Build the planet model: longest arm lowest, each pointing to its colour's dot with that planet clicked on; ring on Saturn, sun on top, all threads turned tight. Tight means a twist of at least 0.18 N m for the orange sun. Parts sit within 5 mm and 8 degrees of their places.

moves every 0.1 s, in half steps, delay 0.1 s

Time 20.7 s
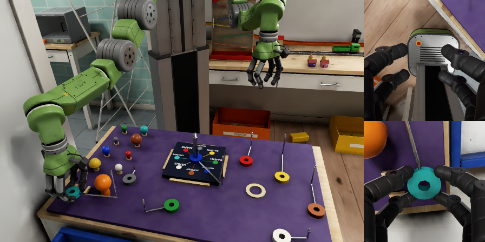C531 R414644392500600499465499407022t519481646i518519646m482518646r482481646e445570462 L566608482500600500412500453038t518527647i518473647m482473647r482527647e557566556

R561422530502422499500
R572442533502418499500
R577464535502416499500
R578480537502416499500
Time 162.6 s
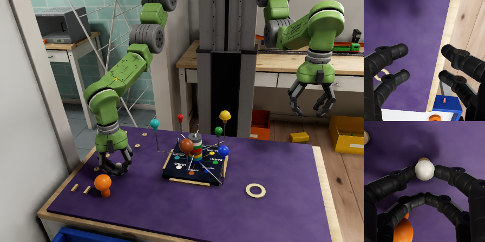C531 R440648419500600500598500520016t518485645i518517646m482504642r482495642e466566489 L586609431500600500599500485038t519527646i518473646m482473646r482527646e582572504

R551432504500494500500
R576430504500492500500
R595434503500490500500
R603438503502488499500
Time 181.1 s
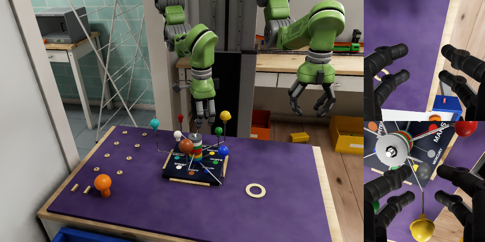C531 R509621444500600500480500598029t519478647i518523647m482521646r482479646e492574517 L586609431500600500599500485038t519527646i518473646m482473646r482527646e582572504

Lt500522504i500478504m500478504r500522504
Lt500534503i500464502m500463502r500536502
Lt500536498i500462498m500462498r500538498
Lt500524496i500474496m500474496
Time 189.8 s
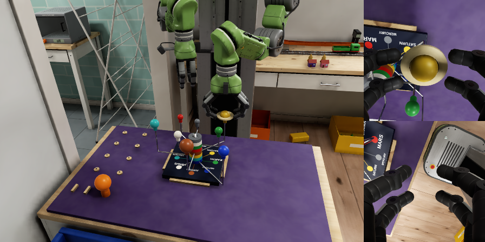C531 R497603480500600500485500599029t519478647i518523647m482522646r482478646e484563553 L527621446500600500599500485050t519533632i518467632m482467632r482533632e572579505

L501460502
L501456502
L501460502
L501468502
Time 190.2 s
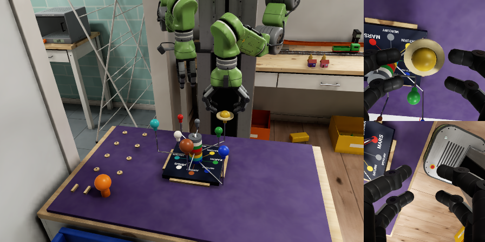C531 R497603480500600500485500599029t519478647i518523647m482522646r482478646e484563553 L527614446500600500599500485050t519533632i518467632m482467632r482533632e572577504

L501478502
Re500502500 Le503482503
hold
hold
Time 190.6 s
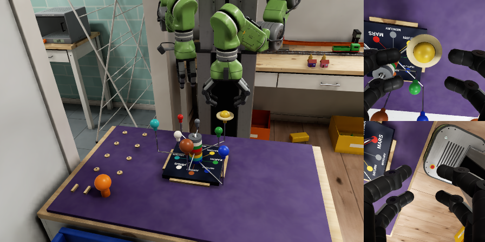C531 R497603480500600500485500599029t519478647i518523647m482522646r482478646e484563553 L527610446500600500599500485050t519533632i518467632m482467632r482533632e571573504

L501498502
hold
hold
B500500502
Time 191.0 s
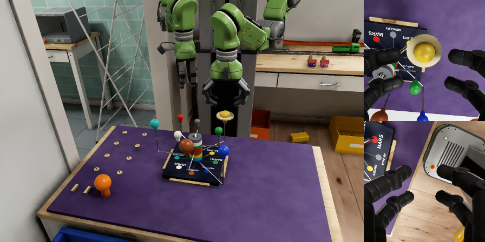C531 R497603480500600500485500599029t519478647i518523647m482522646r482478646e484563553 L527610447500600500599500485050t519533632i518467632m482467632r482533632e572572504

B500499510
B500497525
B499495542
B499494555
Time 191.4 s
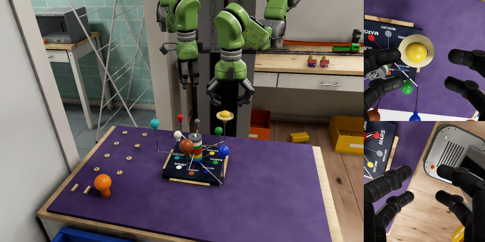C531 R500603479500600500480500598029t519478647i518523647m482522646r482478646e483563551 L532610446500600500600500490050t519533632i518467632m482467632r482533632e572572505

B499493563
B499492566
B499493562
B499494554
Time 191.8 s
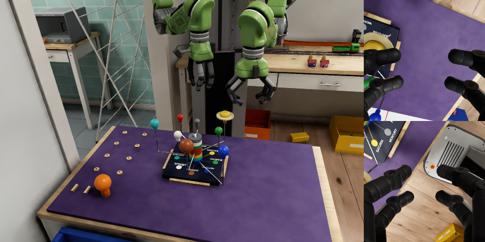C531 R511603474500600500462500593029t519478647i518523647m482522646r482478646e481563542 L548610448500600500600500509050t519533632i518467632m482467632r482533632e577572513

B499495541
B499497524
hold
hold
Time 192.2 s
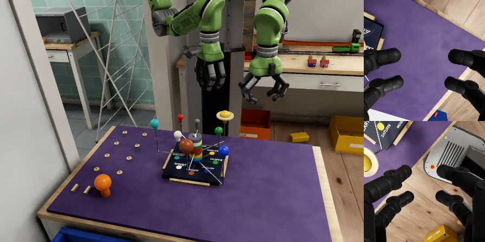C531 R517603472500600500452500588029t519478647i518523647m482522646r482478646e480563536 L557610450500600500598500520050t519533632i518467632m482467632r482533632e579572520

hold
hold
R487502483500498500500t499498500i500501500m500501500r500499500
R470504463500494500500t499493500i500507500m500507500r500493500
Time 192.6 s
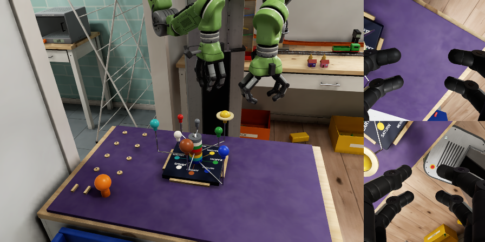C531 R517604472500600500452500588029t519478647i518523647m482522646r482478646e480563536 L557610450500600500598500519050t519533632i518467632m482467632r482533632e579572520

R453506439500490500500t500489500i500511500m500511500r500489500
R439510420498486501500i500509500
R431512410498482501500
R430512406498480501500
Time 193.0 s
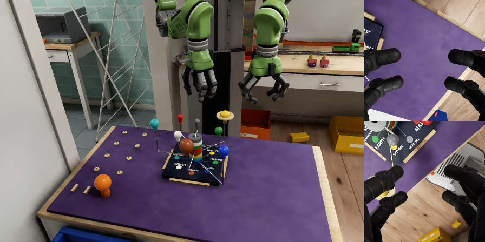C531 R506606457500600501445500584049t519467647i518532647m482532647r482468647e485563530 L557610450500600500598500519050t519533632i518467632m482467632r482533632e579572520

R428510407498476501500
R423510408498474501500
R418510414498474501500
R415510419496474501500
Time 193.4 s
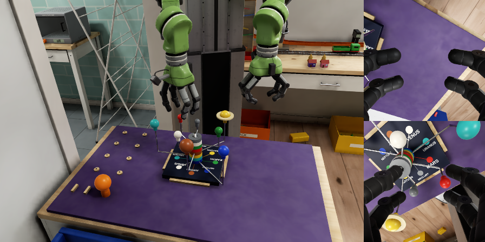C531 R489608436501600501431500572051t519467647i518533647m482533647r482467647e486562513 L557610450500600500598500519050t519533632i518467632m482467632r482533632e579572520

R411510424497474503500
R404510431497472503500
R400510436496472501500
R399512441498474501500
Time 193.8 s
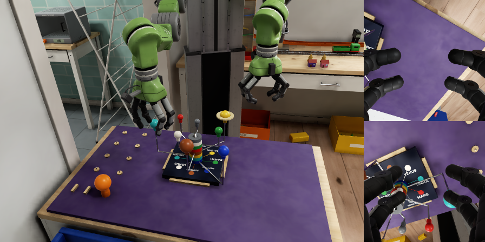C531 R469611420501600501418500557051t519467647i518533647m482533647r482467647e482559497 L557610450500600500598500519050t519533632i518467632m482467632r482533632e579572520

R396512445498476501500
R397516447496476501500
R402530450497478503500
R409544454499482502500
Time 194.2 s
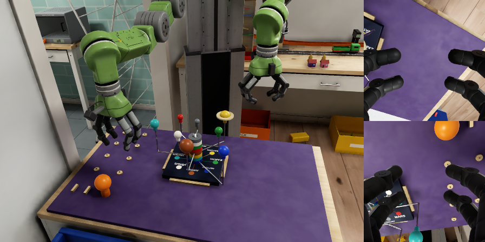C531 R447615408501600501409501541051t519467647i518533647m482533647r482467647e472555483 L557610450500600500598500519050t519533632i518467632m482467632r482533632e579572520

R433558466498486501500
R460564478496490501500
R481556491497494503500
R495536497
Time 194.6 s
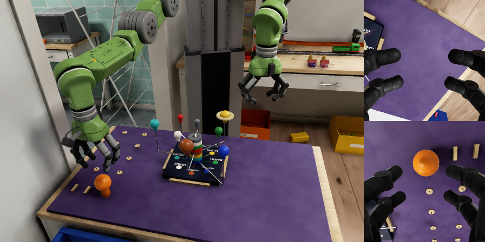C531 R433628401501600501405501533051t519467647i518533647m482533647r482467647e463552472 L557610450500600500598500519050t519533632i518467632m482467632r482533632e579572520

R502518501
hold
hold
hold
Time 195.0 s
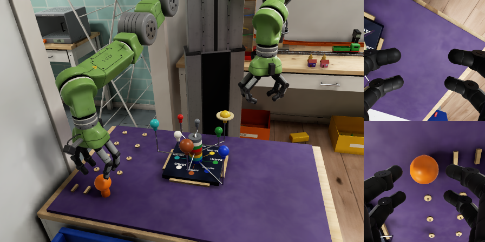C531 R433632401500600500405500532051t519467647i518533647m482533647r482467647e462553471 L557610450500600500598500519050t519533632i518467632m482467632r482533632e579572520

hold
hold
R503496503
hold
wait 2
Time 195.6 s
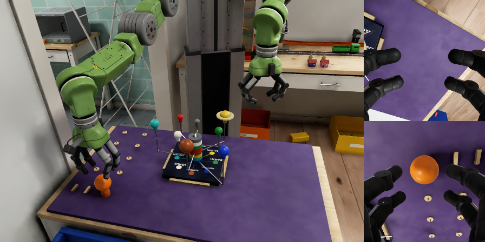C531 R433632401500600500405500532051t519467647i518533647m482533647r482467647e463553471 L557610450500600500598500519050t519533632i518467632m482467632r482533632e579572520

R503524503
R502548501
R501550502
R501538502t500503500i500497500m500497500r500503500
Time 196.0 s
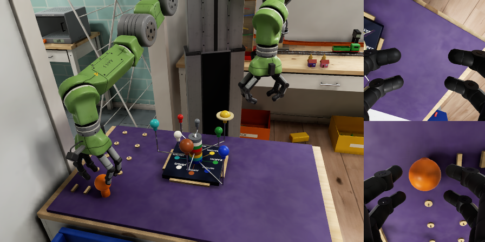C531 R433638401500600500405500532051t519467647i518533647m482533647r482467647e462554470 L557610450500600500598500519050t519533632i518467632m482467632r482533632e579572520

R501524504t500509500i500492500m500492500r500508500
R502510501t500509500i500491500m500491500r500509500
R503502503t500506499i500492499m500492499r500508499
Rt500502500i500499500m500499500r500501500
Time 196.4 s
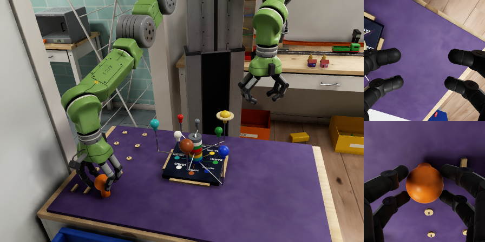C531 R433643401500600500405500532035t519475647i518526647m482526647r482474647e461554468 L557610450500600500598500519050t519533632i518467632m482467632r482533632e579572520

Ri500499500m500499500r500501500
Rt500508497i500490497m500490497r500510497
Rt500514495i500480493m500480493r500520493
Rt500518494i500475491m500475491r500525491
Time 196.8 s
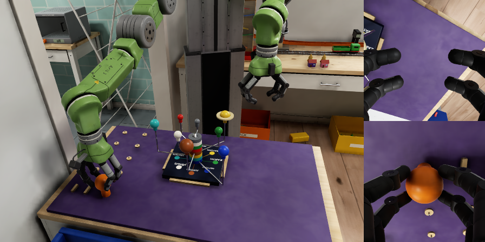C531 R433643401500600500405500532030t519477646i518524646m482524646r482476646e461554468 L557610450500600500598500519050t519533632i518467632m482467632r482533632e579572520

R501494502
R501474504
R506452505
R529434514500494500500
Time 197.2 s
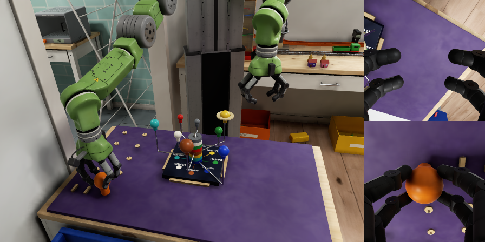C531 R433640401500600500405500532028t519479646i518523646m482523646r482478646e462554469 L557610450500600500598500519050t519533632i518467632m482467632r482533632e579572520

R556426527500490500500
R580428539500484500500
R595432545502480499500
R602436547502478499500
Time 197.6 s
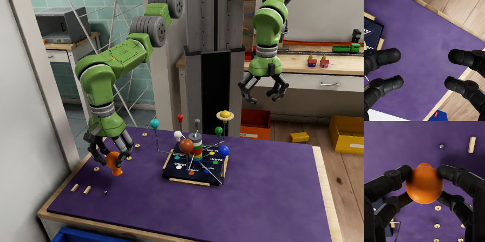C531 R444627405500600499403500525028t519479646i518523646m482523646r482478646e469557479 L557610450500600500598500519050t519533632i518467632m482467632r482533632e579572520

R604438546502476499500
R604442546502474499500
R602442547502474499500
R602442547504474499500
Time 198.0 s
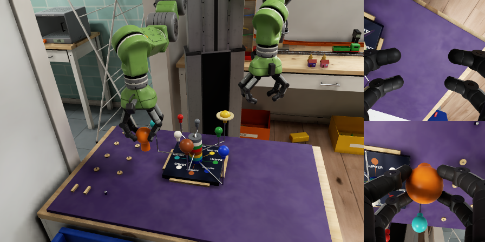C531 R468612416499600499400499505028t519479646i518523646m482523646r482478646e479558492 L557610450500600500598500519050t519533632i518467632m482467632r482533632e579572520

R604442548503476497500
R607450550501478498500
R606464548502478499500
R589500540502482499500
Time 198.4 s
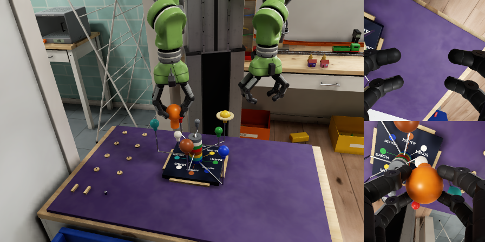C531 R490601426500600499401500488028t519479646i518523646m482523646r482478646e486555502 L557610450500600500598500519050t519533632i518467632m482467632r482533632e579572520

R565534531502488499500
R537546518
R514538506501498498500
R503520503
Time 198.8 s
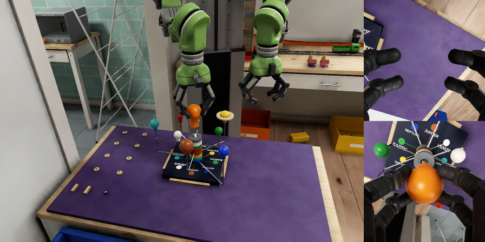C531 R502607432499600500402499481028t519479646i518523646m482523646r482478646e489557506 L557610450500600500598500519050t519533632i518467632m482467632r482533632e579572520

hold
hold
hold
R501500502
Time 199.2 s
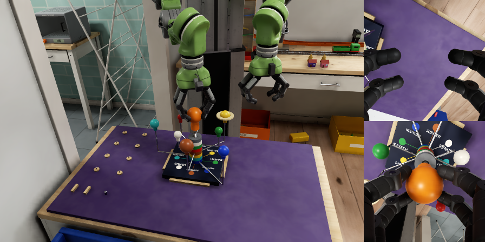C531 R502609432500600500402500480028t519479646i518523646m482523646r482478646e489559507 L557610450500600500598500519050t519533632i518467632m482467632r482533632e579572520

hold
hold
hold
hold
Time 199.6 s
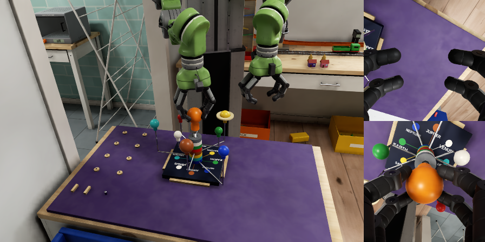C531 R502609432500600500402500480028t519479646i518523646m482523646r482478646e489559507 L557610450500600500598500519050t519533632i518467632m482467632r482533632e579572520

hold
hold
R499498502
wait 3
R501504502500484500500
R499510504500468500500
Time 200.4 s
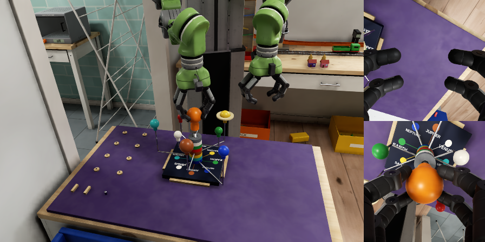C531 R502609432500600500402500479028t519479646i518523646m482523646r482478646e489559507 L557610450500600500598500519050t519533632i518467632m482467632r482533632e579572520

R499512504500462500500
R499512502498462501500
R501510502500464500500
R501508502500466500500
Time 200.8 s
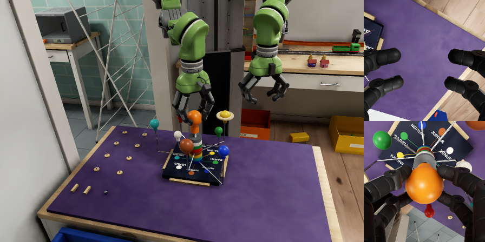C531 R502612432500600500412500453028t519479646i518523646m482523646r482478646e489559507 L557610450500600500598500519050t519533632i518467632m482467632r482533632e579572520

R501504502498480501500
R501504502
R501506502500500500500
R501506502t499515494i501477491m501477491r501523491
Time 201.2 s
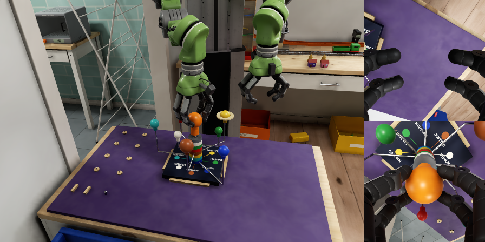C531 R502613432500600500419500442028t519479646i518523646m482523646r482478646e489559508 L557610450500600500598500519050t519533632i518467632m482467632r482533632e579572520

Ri501477491m501477491r501523491
Ri501477491m501477491r501523491
Ri501477491m501477491r501523491
Ri501477491m501477491r501523491
Ri501478492m501478492r501521492
R501502502t499513495i501480493m501480493r501520493
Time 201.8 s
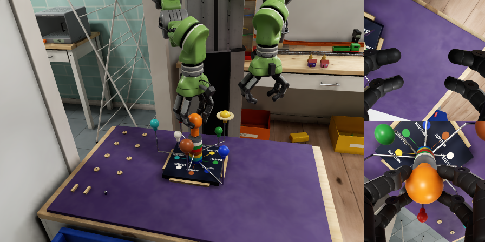C531 R502614432500600500418500442028t519478646i518523646m482523646r482478646e489559508 L557610450500600500598500519050t519533632i518467632m482467632r482533632e579572520

R499504502500506500500t499512496i501482494m501483494r501517494
R499502502500546500500t499510497i501485496m501485496r501515496
R499500504500588500500t499509497i501486496m501487496r501513496
R499500504500606500500t499508497i502488496m502488496r502512496
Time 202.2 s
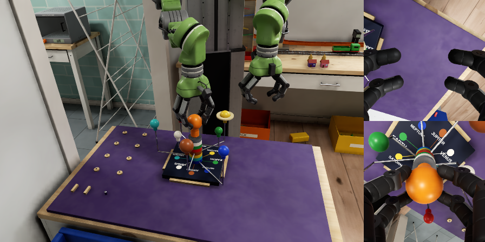C531 R502614432500600500407500463029t519478646i518523646m482523646r482477646e489560507 L557610450500600500598500519050t519533632i518467632m482467632r482533632e579572520

R499500504500612500500t499507498i502489497m502489497r502510497
R499500504500612500500i502490497m502490497r502510497
R501500504500612500500i502489497m502489497r502511497
R501500504500612500500t499509498i501488497m501488497r501512497
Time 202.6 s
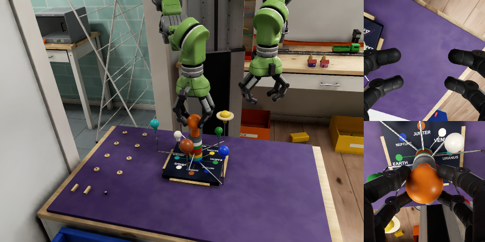C531 R502614432500600500410500543030t518477646i518523646m482523646r482477646e489564507 L557610450500600500598500519050t519533632i518467632m482467632r482533632e579572520

R501500504500610500500t500509497i501488497m501488497r501512497
R501500504500610500500i501489497m501489497r501512497
R501502504500612500500t499508497i501491497m501490497r501510497
R501500504500612500500t499507498i501492498m501492498r501509498
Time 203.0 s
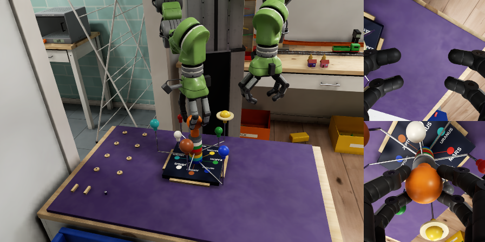C531 R502614432500600500472500596029t519477646i518523646m482523646r482477646e489567506 L557610450500600500598500519050t519533632i518467632m482467632r482533632e579572520

R501500504502610499500i501492498m501492498r501509498
R501502504500610500500t500509497i501490497m501489497r501512496
R501502504500612500500i501489497m501489497r501513496
R501500504500612500500i501489496m501489497r501512496
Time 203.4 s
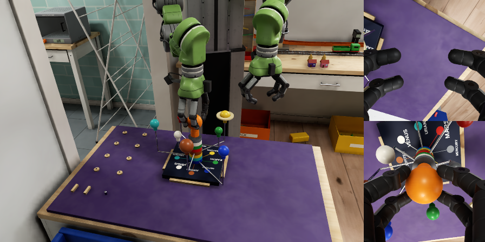C531 R502615432500600500552500585029t519477646i518522646m482523646r482476646e489571506 L557610450500600500598500519050t519533632i518467632m482467632r482533632e579572520

R501500504500612500500t499510497i501488496m501488496r501513496
R501500504500610500500i501488496m501488496r501514496e501508496
R499500504499610498500i501487496m501487496r501515496
R499500504499610498500i501487496m501487496r501515496
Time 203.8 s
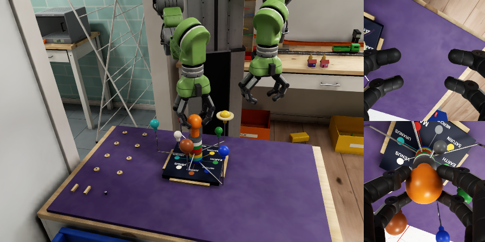C531 R502615432500600500598500519029t518477646i518522646m482523646r482476646e489574505 L557610450500600500598500519050t519533632i518467632m482467632r482533632e579572520

R501500502502612499500i501487496m501487496r501514496
R501500504502612499500i501487496m501487496r501514496
R499500504500610500500i501488496m501487496r501513496e499506496
R501502504500610500500i501488496m501487496r501513496e499502498
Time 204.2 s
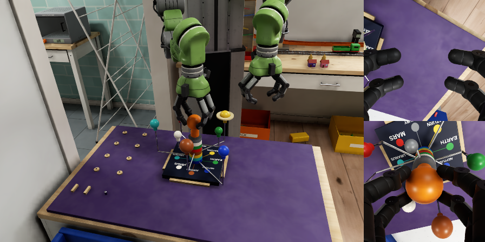C531 R502615432500600500579500439029t518478646i518523646m482523646r482477646e490576504 L557610450500600500598500519050t519533632i518467632m482467632r482533632e579572520

R501500504500610500500t500509497i501488496m501488496r501512496
R499500504500612500500i501488496m501488496r501512496e499502498
R501502502500612500500t500506498i501491497m501490497r501509497e499498498
R501500502500610500500t500502499i500496499m500496499r500503499
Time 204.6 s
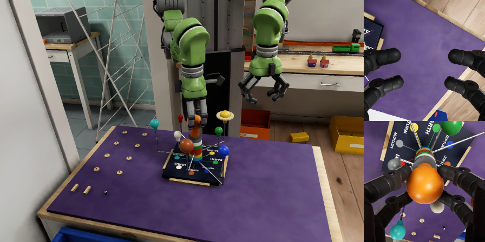C531 R502615432500600500508500400029t519478646i518523646m482524646r482477646e490577504 L557610450500600500598500519050t519533632i518467632m482467632r482533632e579572520

R499500504500602500500t500499500i500500501m500501500r500499500
R499500502500566500500t500498500i500501500m500501500r500498500
Rt499498500i500501500m500501500r500498500
Rt499497500i500502500m500502500r500497500
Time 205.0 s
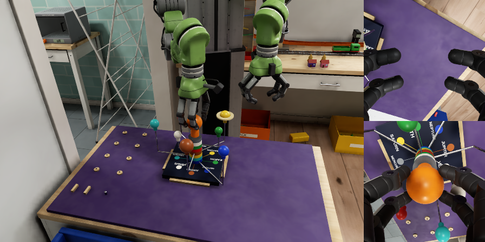C531 R502615432500600500450500413033t519476646i518525646m482526646r482475646e490578503 L557610450500600500598500519050t519533632i518467632m482467632r482533632e579572520

R499500504t500494500i500505500m500505500r500494500
R501500504500494500500t500494500i500506500m500506500
R501498502500458500500i500506500m500503500
R500498500500416500500i500502500
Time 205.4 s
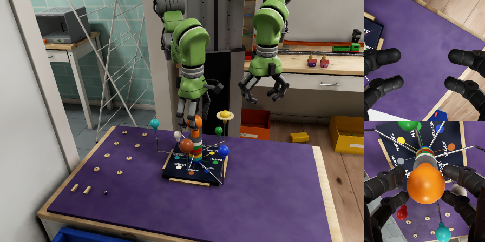C531 R502615432500600500452500412043t518471646i518529646m482530646r482471646e490578504 L557610450500600500598500519050t519533632i518467632m482467632r482533632e579572520

R500498500500394500500r500499500
R501498502500390500500r500500501
R501498502499390498500m500500501
R501500502499390498500
